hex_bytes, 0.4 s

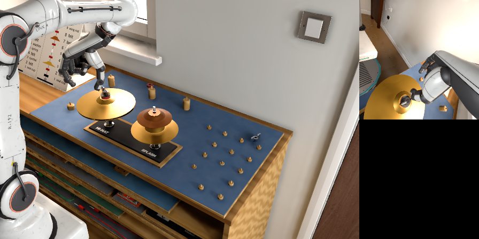R -311 568 1002, -3 100 1, -99 -3 12, 40, tips 22 23 174, 22 107 171, 9 62 105, -14 57 93, -31 56 84. Base. Camera 752, 1 58 82, 100 -2 0

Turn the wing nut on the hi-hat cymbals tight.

80C69673F800800800D1981C86D75E8197A77CA800800800800800800800800800800800800
